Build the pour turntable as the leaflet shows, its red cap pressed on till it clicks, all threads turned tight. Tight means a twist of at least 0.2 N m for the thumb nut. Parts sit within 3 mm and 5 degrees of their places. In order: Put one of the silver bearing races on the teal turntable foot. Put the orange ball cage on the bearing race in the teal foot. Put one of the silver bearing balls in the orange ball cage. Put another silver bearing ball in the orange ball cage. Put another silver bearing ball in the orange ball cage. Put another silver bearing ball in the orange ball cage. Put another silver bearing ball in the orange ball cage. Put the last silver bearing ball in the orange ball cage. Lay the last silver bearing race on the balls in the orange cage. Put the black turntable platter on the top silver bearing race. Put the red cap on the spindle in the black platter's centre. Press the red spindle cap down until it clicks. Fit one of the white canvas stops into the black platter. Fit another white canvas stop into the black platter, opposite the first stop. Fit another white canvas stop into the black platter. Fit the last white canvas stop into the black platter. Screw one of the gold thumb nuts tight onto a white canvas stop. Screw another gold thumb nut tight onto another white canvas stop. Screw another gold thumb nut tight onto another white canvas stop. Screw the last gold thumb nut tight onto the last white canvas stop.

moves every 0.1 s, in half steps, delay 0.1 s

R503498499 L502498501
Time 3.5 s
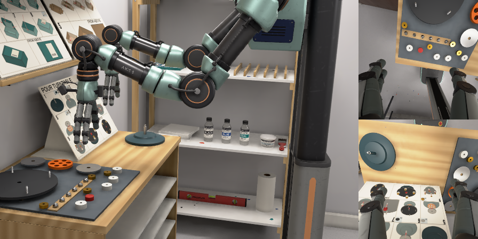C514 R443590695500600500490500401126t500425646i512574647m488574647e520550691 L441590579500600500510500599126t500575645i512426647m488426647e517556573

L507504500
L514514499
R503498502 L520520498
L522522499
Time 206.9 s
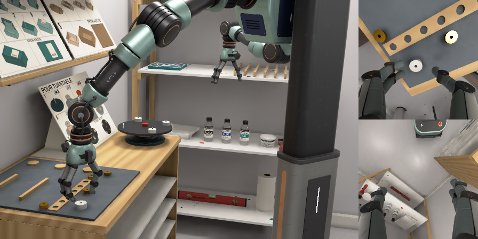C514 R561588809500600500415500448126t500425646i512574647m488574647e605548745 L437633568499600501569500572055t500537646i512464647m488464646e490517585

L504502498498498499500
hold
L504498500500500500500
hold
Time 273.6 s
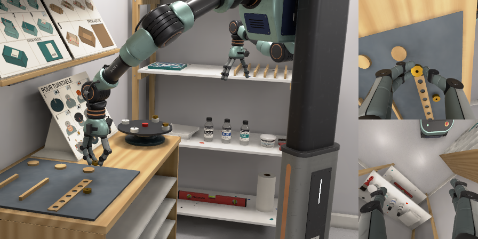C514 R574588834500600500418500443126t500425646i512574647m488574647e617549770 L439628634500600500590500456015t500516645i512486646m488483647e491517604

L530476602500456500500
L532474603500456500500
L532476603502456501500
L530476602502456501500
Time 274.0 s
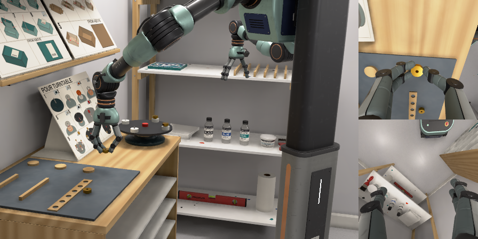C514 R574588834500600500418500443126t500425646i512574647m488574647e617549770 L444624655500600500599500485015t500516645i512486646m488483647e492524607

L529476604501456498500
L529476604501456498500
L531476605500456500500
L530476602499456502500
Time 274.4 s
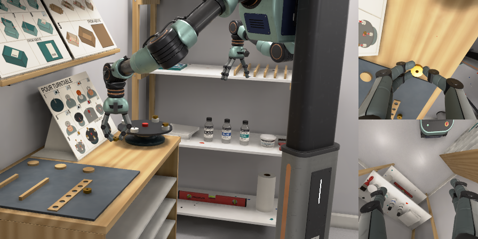C514 R574588834500600500418500443126t500425646i512574647m488574647e617549770 L450620677500600500599499517015t500516645i512486646m488483647e497540617

L530476602500456500500
L530480602500456500500
L530484602500456500500
L532488603500456500500
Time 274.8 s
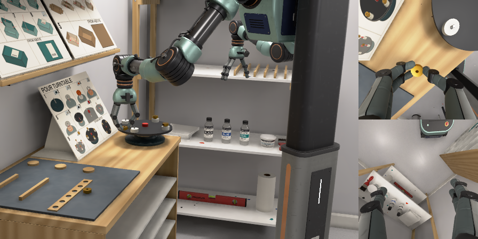C514 R574588834500600500418500443126t500425646i512574647m488574647e617549770 L456616698500600500588500547015t500516645i512486646m488483647e503554636

L528492594500460500500
L525496583502466501500
L518498555501476503500
L511500532499486502500
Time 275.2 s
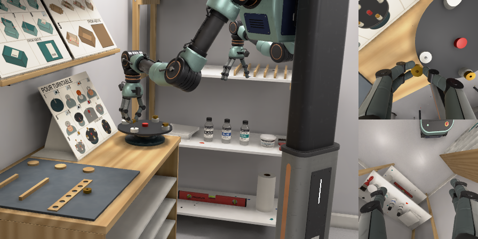C514 R574588834500600500418500443126t500425646i512574647m488574647e617549770 L461615717500600501573499569015t500516645i512486646m488483647e509560654

L504500512500494500500
hold
hold
hold
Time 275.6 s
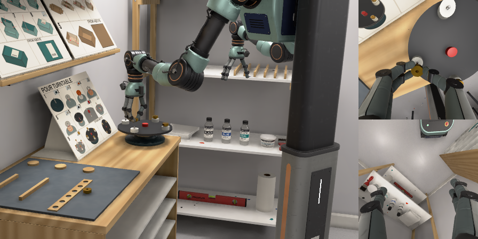C514 R574588834500600500418500443126t500425646i512574647m488574647e617549770 L461615720500600500569500572015t500516645i512486646m488483647e510561656

L503506499
L500514500
R503498499 L500520500
L500520500
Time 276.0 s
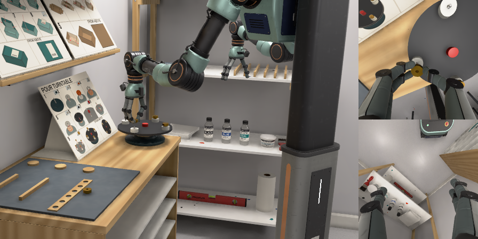C514 R574588834500600500418500443126t500425646i512574647m488574647e617549770 L461617720500600500569500572015t500516645i512486646m488483647e510561657

L501516498
L501510498
hold
hold
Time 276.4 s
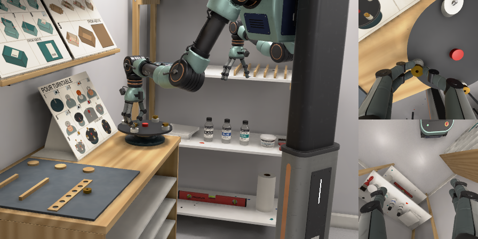C514 R574588834500600500418500443126t500425646i512574647m488574647e617549770 L461621720500600500569500572015t500516645i512486646m488483647e511561657

hold
L503500499
L505502499
L517500494
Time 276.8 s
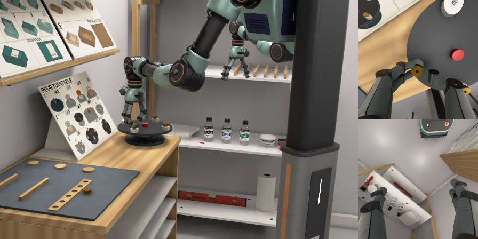C514 R574588834500600500418500443126t500425646i512574647m488574647e617549770 L461621720500600500569500572015t500516645i512486646m488483647e511561657

L535498488
L559498487
L580498494
L598498515502500501500
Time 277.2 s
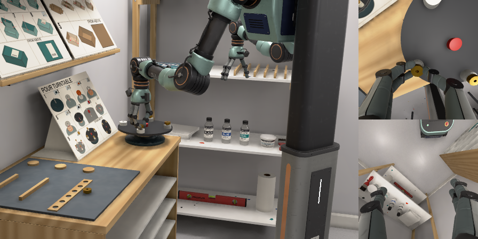C514 R574588834500600500418500443126t500425646i512574647m488574647e617549770 L472621718500600500569500572015t500516645i512486646m488483646e518564653

L608498537
L600498567502500501500
L579498589
L552498608
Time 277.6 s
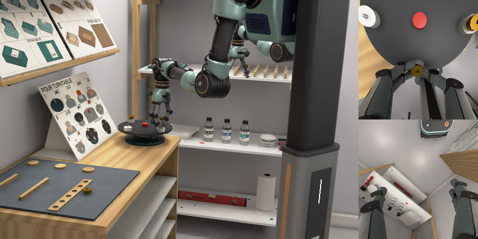C514 R574588834500600500418500443126t500425646i512574647m488574647e617549770 L491621730499600501569500572015t500516645i512486646m488483646e537568664

L522498616
L488498617
L458498610
L429496591502500501500
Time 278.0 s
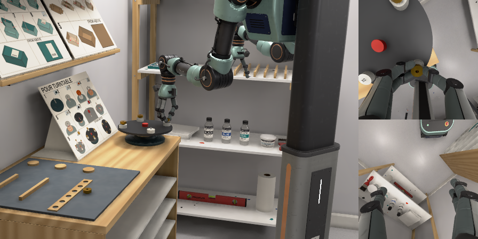C514 R574588834500600500418500443126t500425646i512574647m488574647e617549770 L490621754499600500570500572015t500516645i512486646m488483646e534562687

L407496573
L392498540
L381496512
L382496478
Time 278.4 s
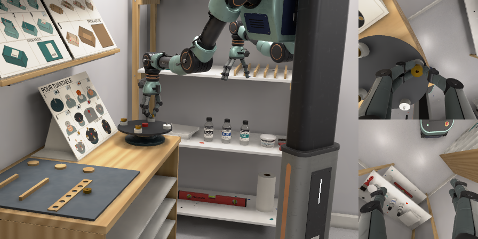C514 R574588834500600500418500443126t500425646i512574647m488574647e617549770 L469621765499600501569501572014t500516645i512486646m488483646e515549700

L392496451
L407498421
L428498399
L464498385
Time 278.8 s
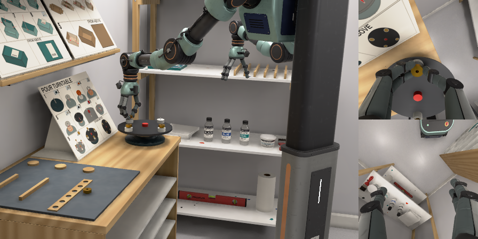C514 R574588834500600500418500443126t500425646i512574647m488574647e617549770 L449621751499600501569500572014t500516645i512486646m488483646e503547692

L491498378
L524498382
L552498389
L581498411
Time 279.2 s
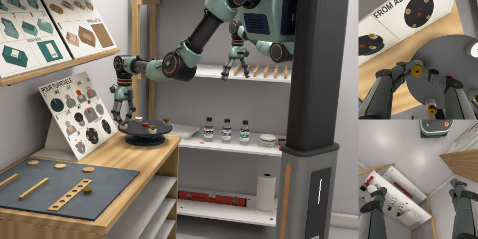C514 R574588834500600500418500443126t500425646i512574647m488574647e617549770 L452621727498600502569500572014t500516645i512486646m488483646e506558667

L601498432
L616498462
L622498491
L617498526
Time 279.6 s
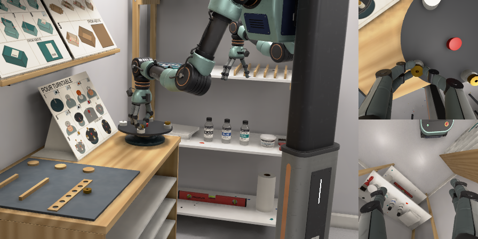C514 R574588834500600500418500443126t500425646i512574647m488574647e617549770 L474621718498600502569500572014t500516645i512486646m488483646e521565652

L608498553
L592498581
L565498597
L534498611
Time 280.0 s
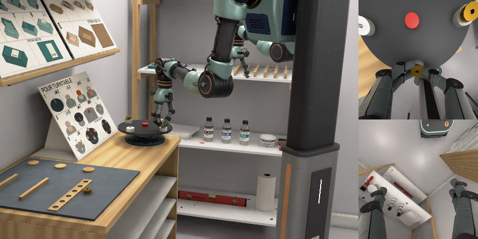C514 R574588834500600500418500443126t500425646i512574647m488574647e617549770 L492621733498600501569501572014t500516645i512486646m488483646e538568667

L506496618
L472496614
L444498604
L417498583
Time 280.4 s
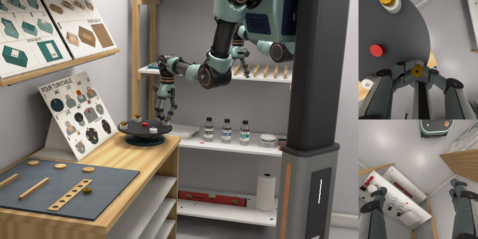C514 R574588834500600500418500443126t500425646i512574647m488574647e617549770 L488622757499600501569501572014t500516645i512486646m488483646e532561689

L398496560
L386496527
L381496496
L387498463
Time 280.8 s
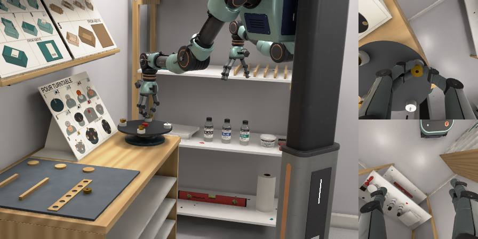C514 R574588834500600500418500443126t500425646i512574647m488574647e617549770 L466622765499600501569500572014t500516645i512486646m488483646e513547700

L396496436
L422498409
L447498394
L478498382
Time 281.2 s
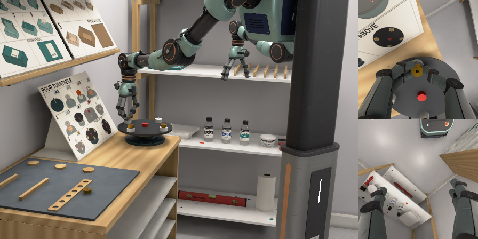C514 R574588834500600500418500443126t500425646i512574647m488574647e617549770 L448622748498600501569500572014t500516645i512486646m488483646e503548690

L505498382
L538500385
L565498399
L591498419
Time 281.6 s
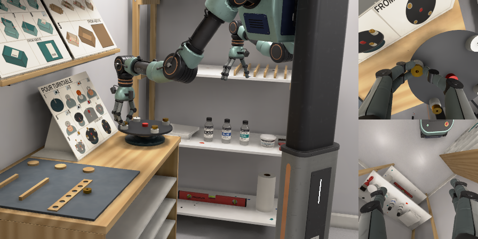C514 R574588834500600500418500443126t500425646i512574647m488574647e617549770 L453622725498600502569500572014t500516645i512486646m488483646e507559664

L607498443
L619498476
L621498505
L613498537
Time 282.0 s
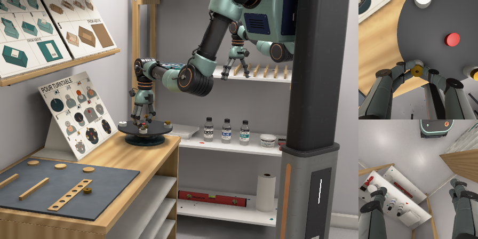C514 R574588834500600500418500443126t500425646i512574647m488574647e617549770 L476622719498600502569500572014t500516645i512486646m488483646e523566652

L602500563
L580498588
L557498607
L523498614
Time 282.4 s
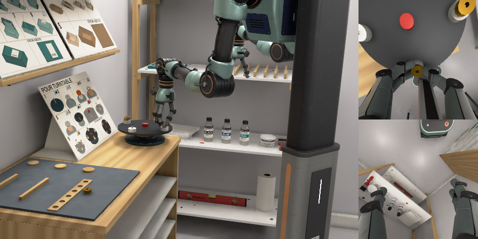C514 R574588834500600500418500443126t500425646i512574647m488574647e617549770 L493622735498600501569501572014t500516645i512486646m488483646e539568669

L494498620i500519491
L460498606
L433496595
L409496574
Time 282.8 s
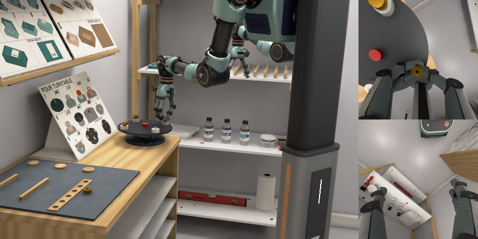C514 R574588834500600500418500443126t500425646i512574647m488574647e617549770 L486622759498600501569501572014t500516645i512486646m488483646e530559691

L395498547
L381496515
L382496483
L390496450
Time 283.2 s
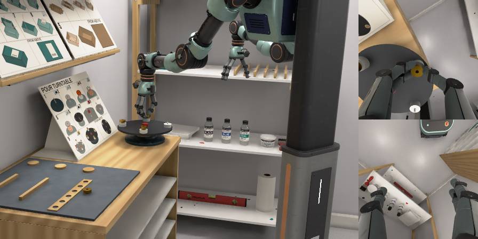C514 R574588834500600500418500443126t500425646i512574647m488574647e617549770 L463622764499600501569500572014t500516645i512486646m488483646e511546700

L405498425
L429498401
L455498384
L490498380
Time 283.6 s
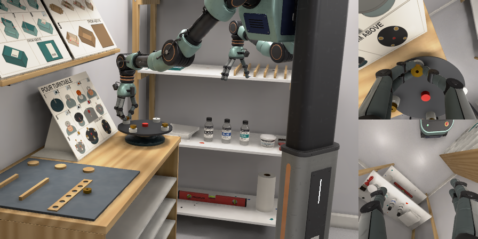C514 R574588834500600500418500443126t500425646i512574647m488574647e617549770 L447622746498600501569500572014t500516645i512486646m488483646e503549687

L519498383
L550498393
L574498407
L599500429
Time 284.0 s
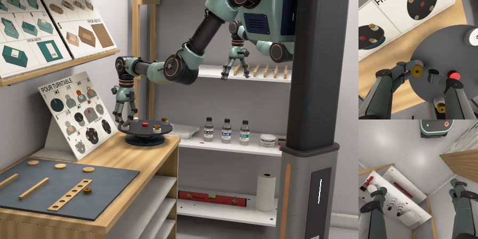C514 R574588834500600500418500443126t500425646i512574647m488574647e617549770 L455622724498600502569500572014t500516645i512486646m488483646e509560662

L611498455
L619498488
L620498518
L611500548
